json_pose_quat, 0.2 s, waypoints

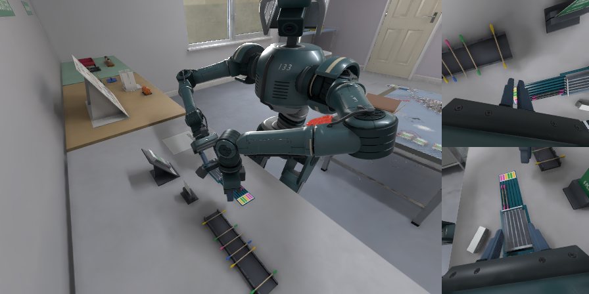R 407 10 28, -1 69 -72, 100 1 0, 51. L 467 195 52, 0 -1 -100, -48 -88 0, 9. Base. Camera 718 544 558, -44 -68 -58, -83 56 -4
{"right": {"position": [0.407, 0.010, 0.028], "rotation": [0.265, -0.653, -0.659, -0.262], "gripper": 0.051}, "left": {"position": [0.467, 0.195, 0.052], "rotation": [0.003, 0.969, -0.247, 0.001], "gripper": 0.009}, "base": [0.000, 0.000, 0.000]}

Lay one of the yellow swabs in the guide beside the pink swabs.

{"right": {"position": [0.406, -0.003, 0.036], "rotation": [0.260, -0.658, -0.658, -0.257], "gripper": 0.043}, "left": {"position": [0.485, 0.201, 0.055], "rotation": [0.003, 0.993, -0.115, 0.000]}}
